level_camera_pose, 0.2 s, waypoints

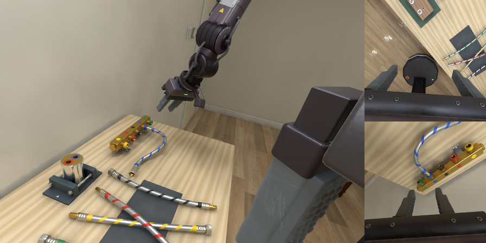R -16 263 609, -44 84 32, -77 -17 -61, 40. L 76 92 -10, 0 100 0, -46 0 89, 110. Camera 413, 7 45 89, 99 -16 0
R496566402456584532423483439040 L519523247500600500454500589110

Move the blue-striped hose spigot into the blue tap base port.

R495569405448581528439489421040
